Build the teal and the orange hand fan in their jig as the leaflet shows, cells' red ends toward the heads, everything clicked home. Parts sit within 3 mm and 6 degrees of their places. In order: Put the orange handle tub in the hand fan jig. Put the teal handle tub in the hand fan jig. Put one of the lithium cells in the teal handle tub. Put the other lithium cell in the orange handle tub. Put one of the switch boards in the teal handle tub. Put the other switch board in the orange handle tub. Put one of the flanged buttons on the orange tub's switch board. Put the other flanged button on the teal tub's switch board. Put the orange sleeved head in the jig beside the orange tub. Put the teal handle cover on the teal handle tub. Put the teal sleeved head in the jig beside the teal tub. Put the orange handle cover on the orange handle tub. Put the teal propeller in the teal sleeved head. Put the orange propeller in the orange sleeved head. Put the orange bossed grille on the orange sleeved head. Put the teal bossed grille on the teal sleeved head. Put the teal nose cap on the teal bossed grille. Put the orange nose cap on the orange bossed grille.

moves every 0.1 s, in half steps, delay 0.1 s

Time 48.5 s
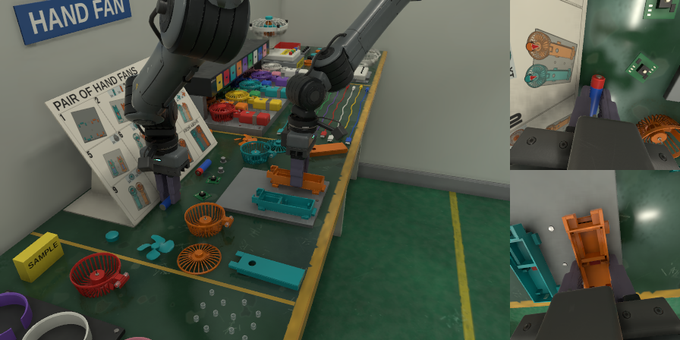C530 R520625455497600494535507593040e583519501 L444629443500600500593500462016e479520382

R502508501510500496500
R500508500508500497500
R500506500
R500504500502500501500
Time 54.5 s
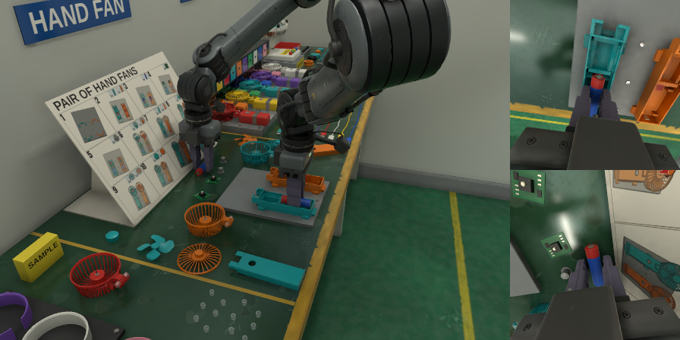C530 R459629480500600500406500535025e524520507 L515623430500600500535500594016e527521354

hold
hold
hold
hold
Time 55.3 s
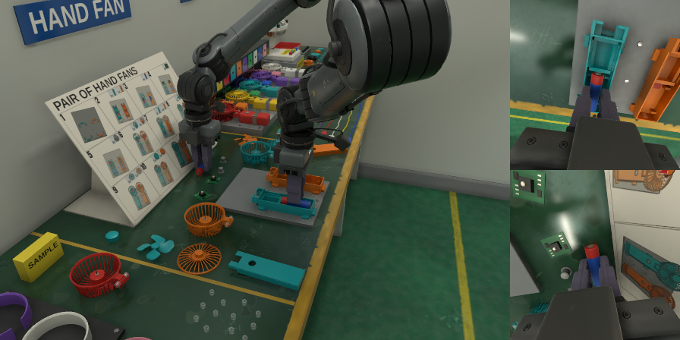C530 R459629480500600500406500535016e524520507 L515620430500600500535500594008e527520353

hold
hold
L500506500
L500510500
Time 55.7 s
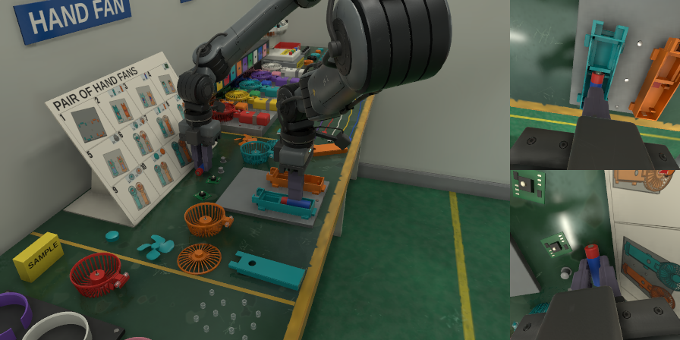C530 R459629480500600500406500535016e524520507 L515620430500600500535500594000e527520353

L500512500
L500514500
L501516498
L499516497
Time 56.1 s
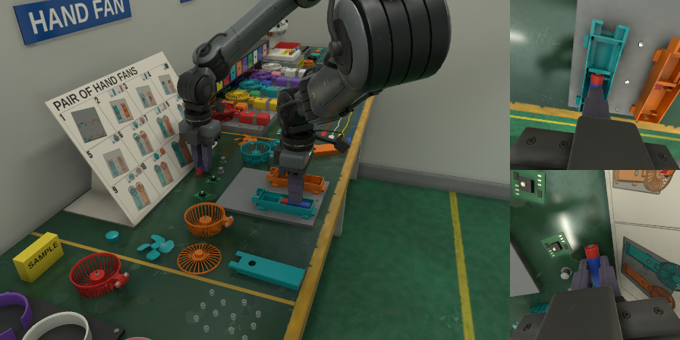C530 R459629480500600500406500535016e524520507 L515622430500600500535500594000e527521354

L500518496
L500518496
hold
hold
L500510496
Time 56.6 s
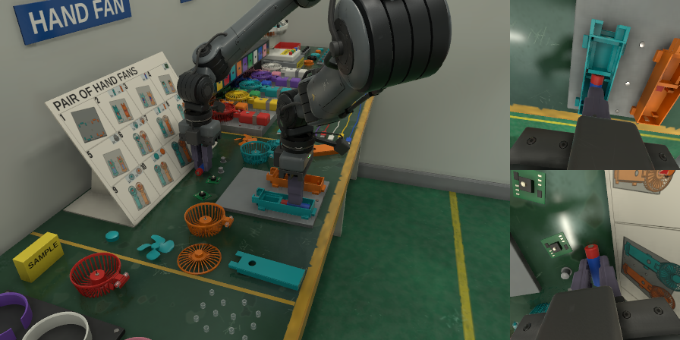C530 R459629480500600500406500535016e524520507 L515623430500600500535500594000e527521355

L501504498
L501502498
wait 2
L501494498
L501484498
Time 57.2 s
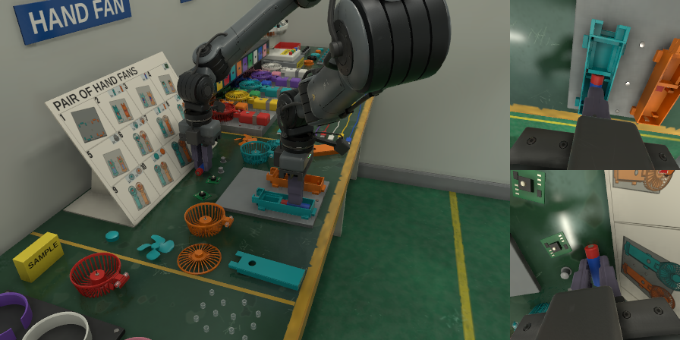C530 R459629480500600500406500535016e524520507 L515623430500600500535500594000e527521355

L501476498
L496470500
L487472501500502500500
L476478506500504500523
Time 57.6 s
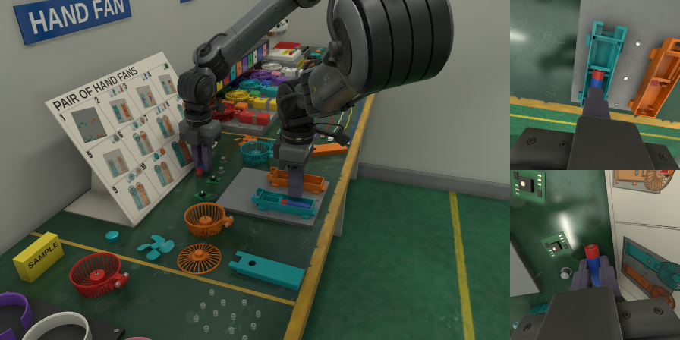C530 R459629480500600500406500535016e524520507 L515617430500600500535500594000e527520352

L461484506498506499500
R500498500 L444490510500508500500
R500484500 L427496512500514500500
R502468501 L415500514500518500500
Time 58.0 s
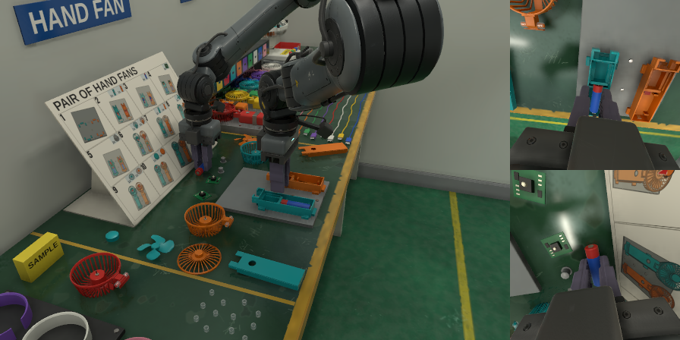C530 R459628480500600500406500535016e524520507 L505614432500600500541500591023e524521353

R508462497500504500500 L403502517500524500500
R520466493501508498500 L396502517500526500500
R531474487501514498500 L394502518500526500500
R543480483500522500500 L395502516500526500500
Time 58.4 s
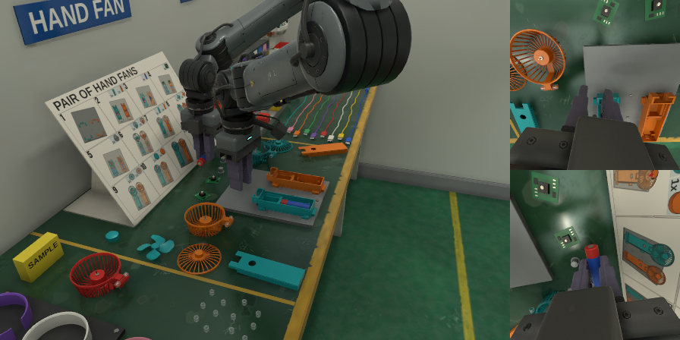C530 R462620479500600500408500539016e530521510 L483615435500600499557500582023e520523360

R561488477500536500500 L402502515502522501500
R572494470500546500500 L414502516502518501500
R575496469500552500500 L435502511500512500500
R574496471500556500500 L456500508499506502500
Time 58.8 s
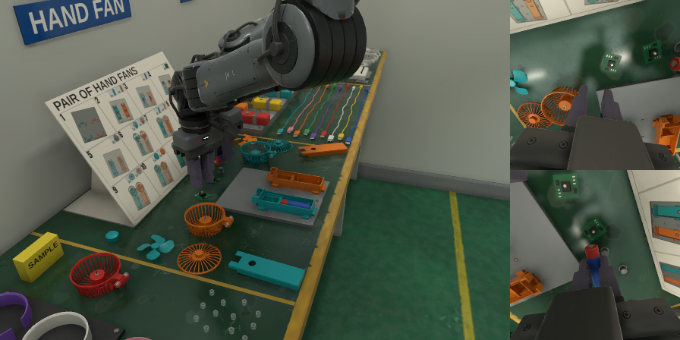C530 R476618473500600500424500565016e545524509 L462615439500600500569500572023e511525370

R574498471500558500500 L480500503
R575498469500560500500 L496500499500500500500
R574496471500560500500 L500500500
R571496472500560500500
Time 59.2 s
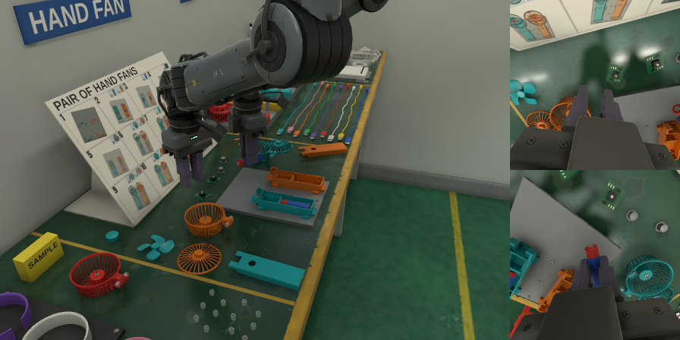C530 R492617466500600500460500592016e561524507 L458615440500600500570500571023e507526372

R571498472500560500500
R575496469500558500500
R577496468500554500500
R577498468502552501500
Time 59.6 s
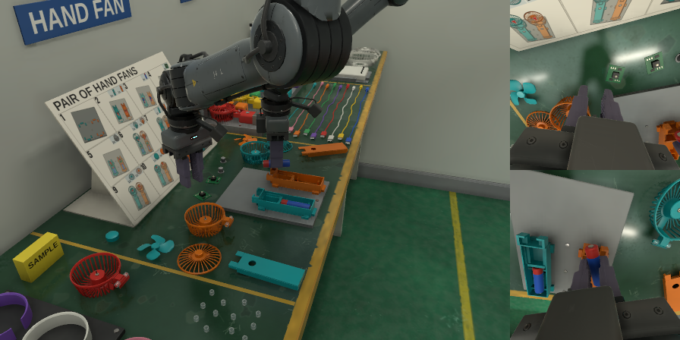C530 R509616460500600500505500600016e574522505 L458615440500600500570500571023e507526372

R569500472502542501500
R558502478500530500500
R537508487500518500500
R521512491500508500500
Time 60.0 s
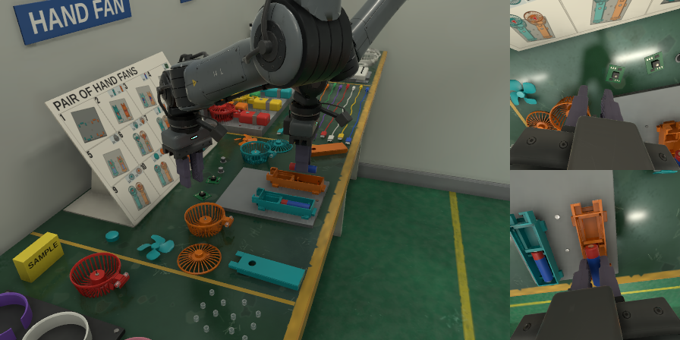C530 R523616454500600500533500594016e583519505 L458615440500600500570500571023e507526372

R506508496
hold
hold
R500500500
R500502500 L501502503
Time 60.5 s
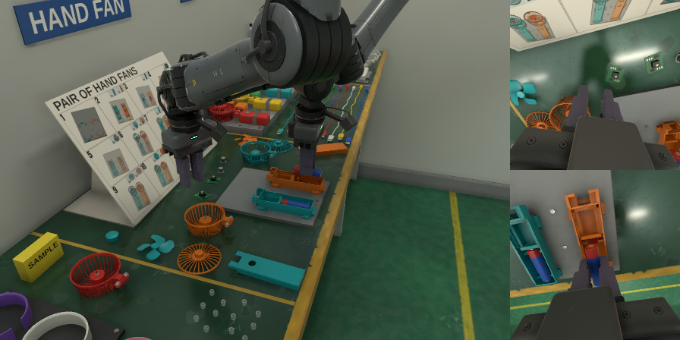C530 R524618453500600500535500594016e584519504 L458615440500600500570500571023e507526372

R500512500 L506506517
R501520503 L512508535
R499518502 L515510543
R500514500 L516510541
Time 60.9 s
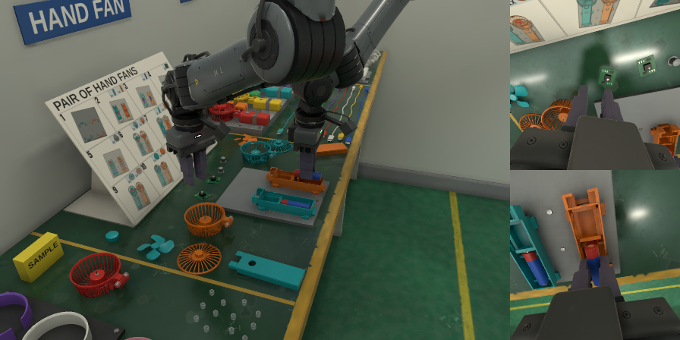C530 R524621453500600500535500594016e583519503 L460617445500600500570500571023e506526375

R501508498 L508506523
R500506500500500500510
R498502499500500500506 L500500500
hold
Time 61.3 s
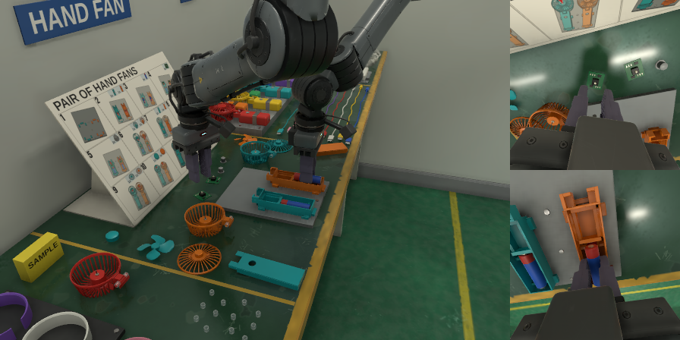C530 R524622453500600500535500594016e583519501 L462618449500600500570500571023e505526379

hold
hold
hold
hold
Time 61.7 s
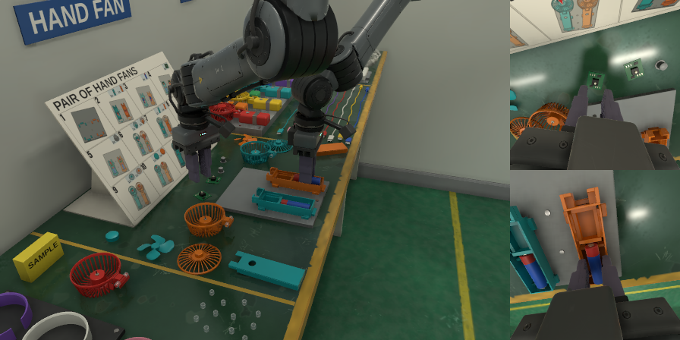C530 R524622453500600500535500594022e583519501 L462618449500600500570500571023e505526379

R502492501
R502484501500500500477
R500486500
hold
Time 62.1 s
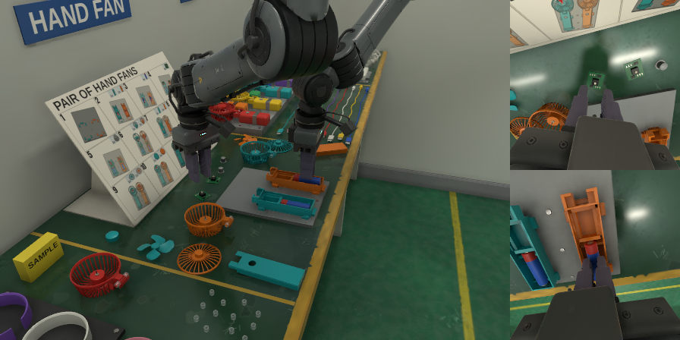C530 R524620453500600500535500594001e583519502 L462618449500600500570500571023e505526379

hold
R500502500
R500506500
R500510500
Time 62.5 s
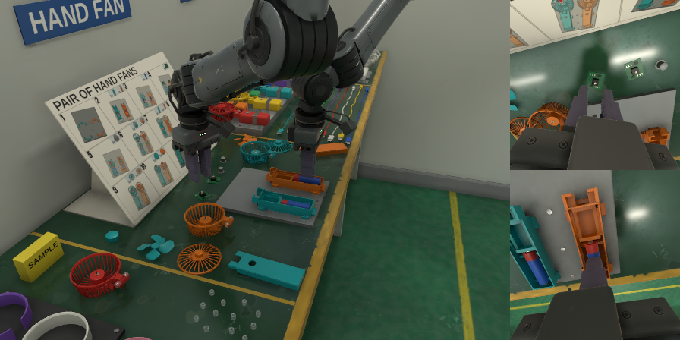C530 R524620453500600500535500594000e583519502 L462618449500600500570500571023e505526379

R500512500
R500514500
R500516500e494502500
R502516501
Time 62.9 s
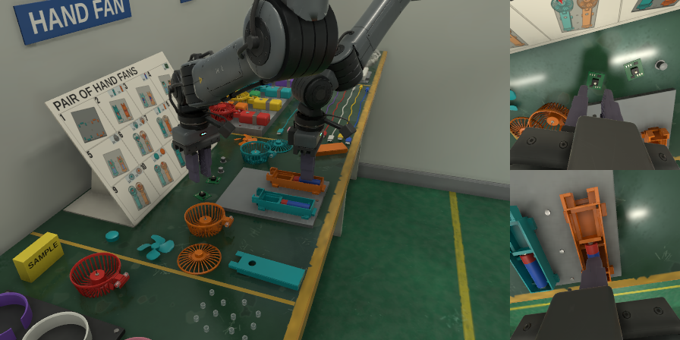C530 R524622453500600500535500594000e583519501 L462618449500600500570500571023e505525379

R501516503
R503518503
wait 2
R502510501
R502504501
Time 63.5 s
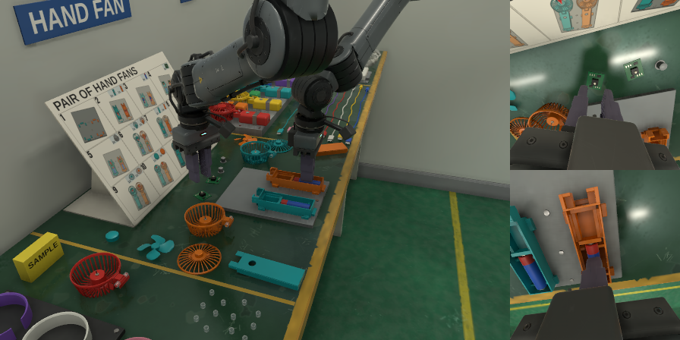C530 R524623453500600500535500594000e582519502 L462618449500600500570500571023e505525379

R502502501
hold
hold
R502494501 L502514501
R502486501 L502530501
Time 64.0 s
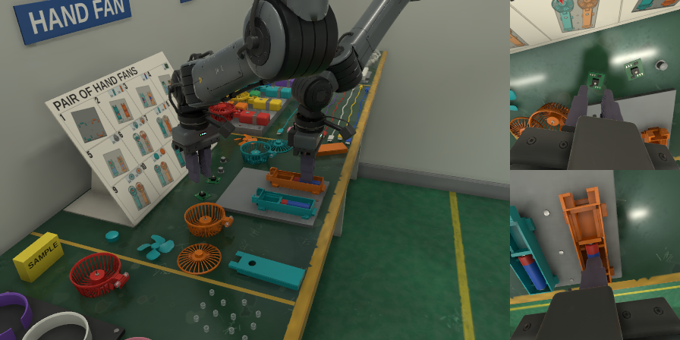C530 R524623453500600500535500594000e582519502 L462618449500600500570500571023e505526379

R500476500 L499540502
R497472501 L498544499
R489472506 L500536500
R481476514500500500523 L500524500500502500484
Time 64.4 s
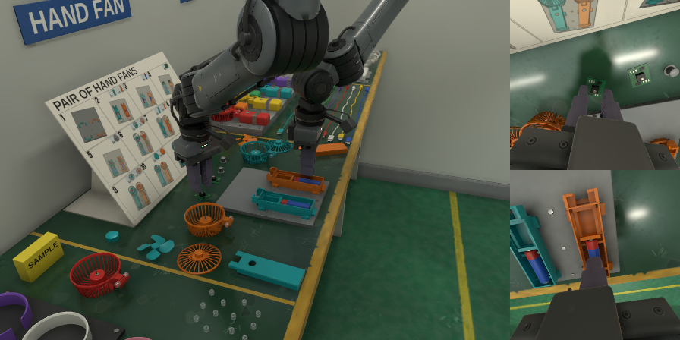C530 R524618453500600500535500594000e583519504 L462626449500600500570500571023e502525382

R468484522500498500500 L500512500
R457492528500496500500
R437496540500494500500
R424500552500492500500
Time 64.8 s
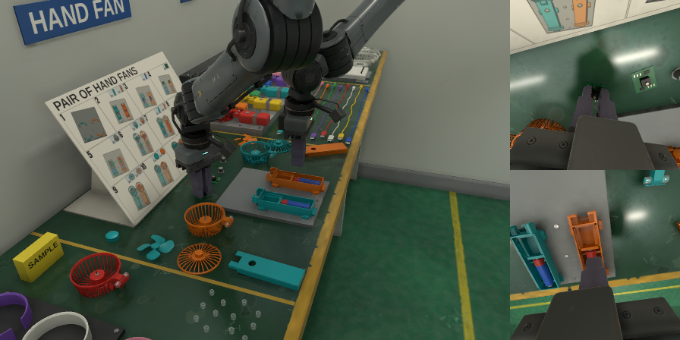C530 R518614458500600500534500594006e583519505 L462629449500600500571500571011e501525384

R412502560500492500500
R406502564500490500500 L500500500500500500495
R406504564500488500500
R406504564500490500500
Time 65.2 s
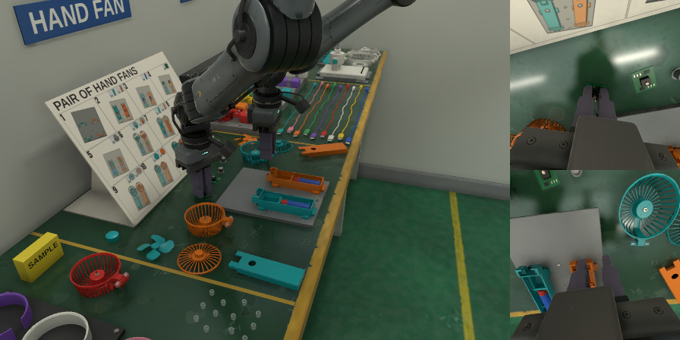C530 R499615471500600500527500596023e576522501 L462629449500600500571500571010e501525384

R412502560500492500500
R422502551500492500500
R442502537
R462500526
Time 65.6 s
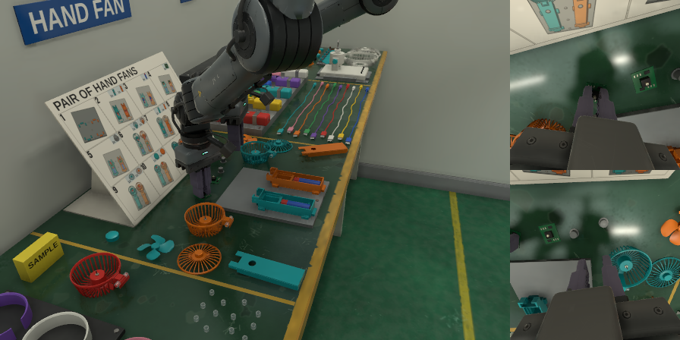C530 R480615484500600500520500598023e562525498 L462629449500600500571500571010e501525384

R482500512
hold
hold
hold
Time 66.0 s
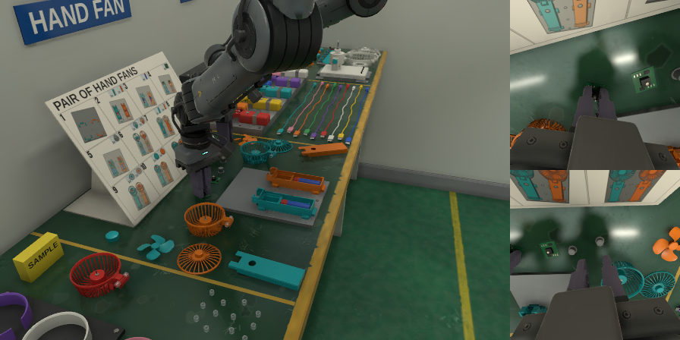C530 R475615487500600500520500598023e557525498 L462629449500600500571500571010e501525384

L500484500
L503470499
L510470496500498500500
L523474492500494500500
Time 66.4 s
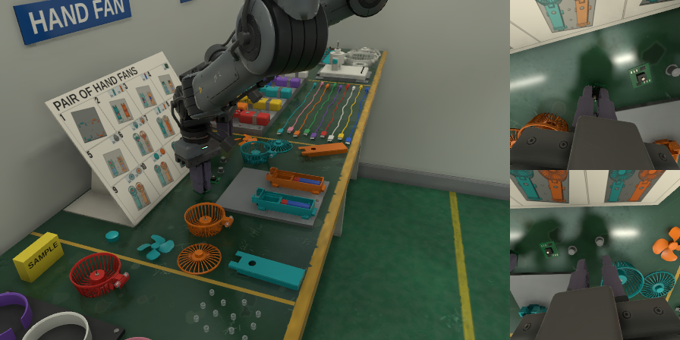C530 R475615487500600500520500598023e557525498 L462625449500600500571500571010e502525382

L537476489502490501500e527502463
L550480483504486501500
R500500500 L570482476504480500500
L586484472504472500500
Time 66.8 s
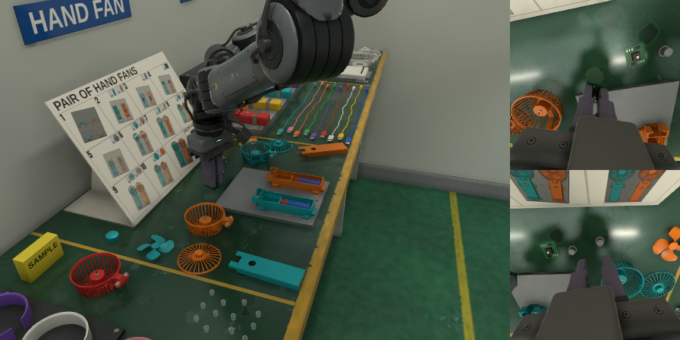C530 R475615487500600500520500598023e557525498 L471620446499600502564499577010e509526374

R502500501500498500500 L599484468506466500500
L599482466507464503500
L592486468506470502500
L575492474504478501500
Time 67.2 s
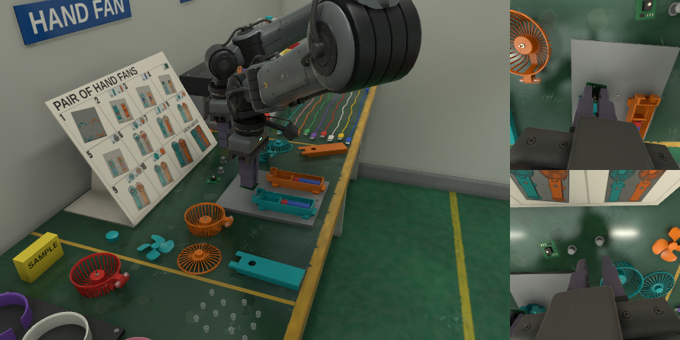C530 R475615488500600500519500598023e557525498 L493616438497600506543495590010e522523360

L547502484502488501500
L524510492500496500500
L509508499500498500500
hold
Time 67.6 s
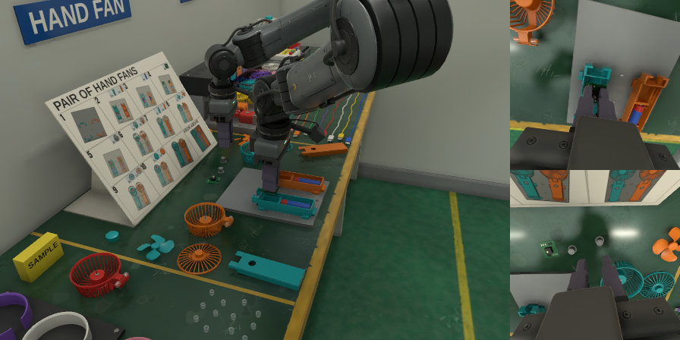C530 R475615488500600500519500598023e557525498 L502617435496600507535495593010e527521355

hold
hold
R493504480 L500512500
R483506457 L499522502
R474508430 L499522502
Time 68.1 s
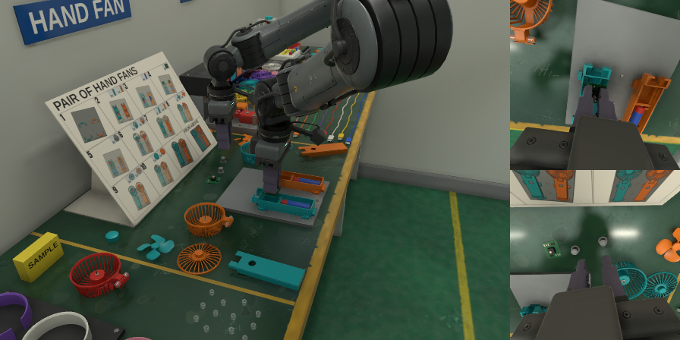C530 R474616485500600500519500598023e556525497 L502619435496600507535495594010e527521355

R468510417 L500520500
R472508424 L501514498
R480504447 L498508499
R491502475 L501504498
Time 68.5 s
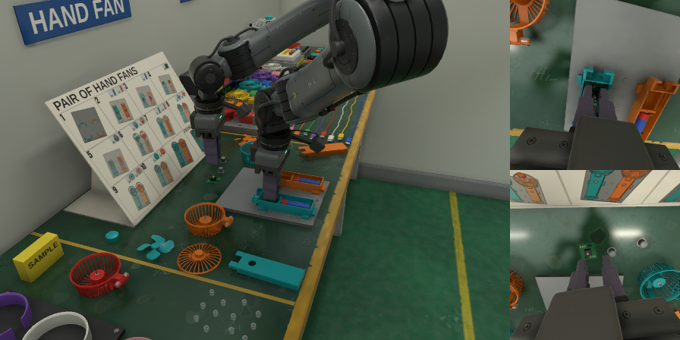C530 R467618469500600500519500598023e547525493 L502622435496600507535495594010e527521358

L505502493
L505500493498500499500
R502500501 L501500498494500498500
L502502501491500494500
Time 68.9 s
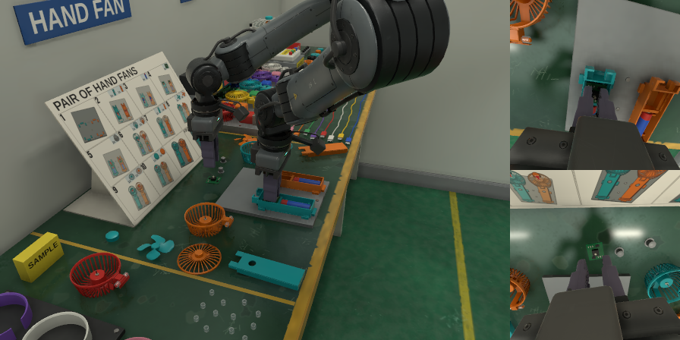C530 R466618467500600500519500598023e545525492 L502622434496600506535495594010e528521357

L501504503490500494500
L501504503491500496500
L499504502
hold
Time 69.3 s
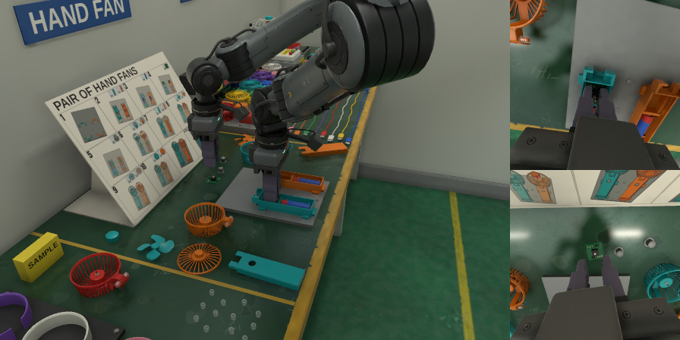C530 R467618467500600500519500598023e545525492 L502623435500600500535501594010e526522361

hold
L500502500500500500510
L500502500500500500503
R500508500 L500494500
R500522500500502500500 L500480500
R501534498 L496472499
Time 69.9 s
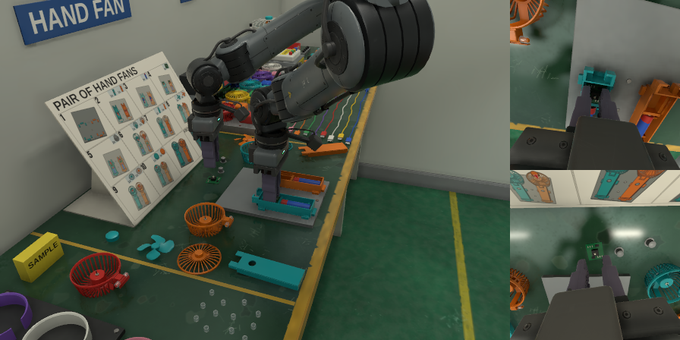C530 R467619467500600500519500598023e545525492 L502623435500600500535500594017e526522361

R503542499 L489474496
R502538501 L478480489500500500522
R500528500 L470484484
R500518500500500500484 L458486477500498500500
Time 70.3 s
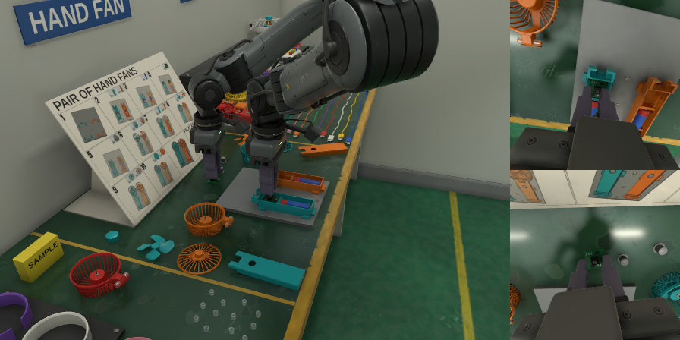C530 R467627467500600500520500598023e541525490 L500617434500600500535500594013e526522358

L445488472500496500500
L429492463500496500500
L414492457500494500500
L411492454500494500500
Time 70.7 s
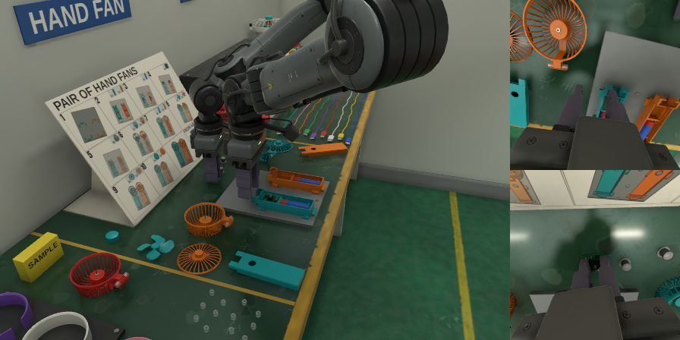C530 R467629467500600500520500598011e539525490 L488615428500600500533500595035e527521356

L416494456500494500500
R500500500500500500495 L430496464
L449496476
L472496485
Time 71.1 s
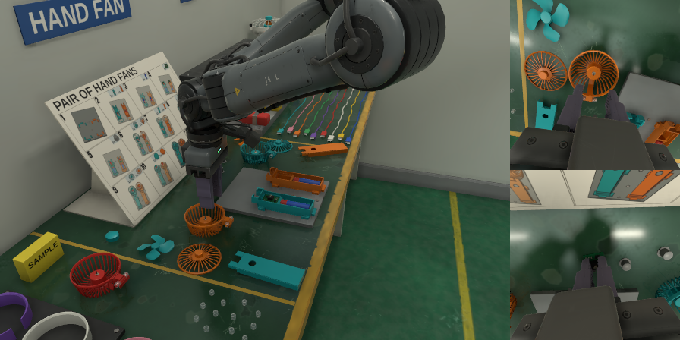C530 R467629467500600500520500598011e539525490 L469613418500600500529500596035e527522359

L490498494
L498500499
hold
hold
